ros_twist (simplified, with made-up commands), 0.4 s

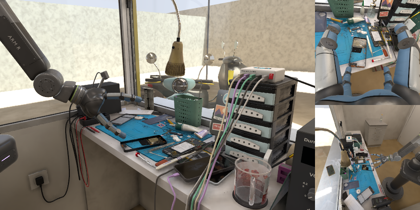R 474 252 134, 80 31 -51, 6 -89 -45, 150, tips 0 -86 147, 86 0 147, 0 86 147, -86 0 147. Camera 641 -450 361, -8 96 -26, 100 7 -3

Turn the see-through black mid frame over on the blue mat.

twist: {linear: {x: -0.035, y: 0.023, z: -0.057}, angular: {x: 0.20, y: 0.21, z: -0.03}}
gripper: {position: 0.150}
thumb: {thumb_x: 0.000, thumb_y: 0.000, thumb_z: 0.000}
index: {index_x: 0.000, index_y: 0.000, index_z: 0.000}
middle: {middle_x: 0.000, middle_y: 0.000, middle_z: 0.000}
ring: {ring_x: 0.000, ring_y: 0.000, ring_z: 0.000}
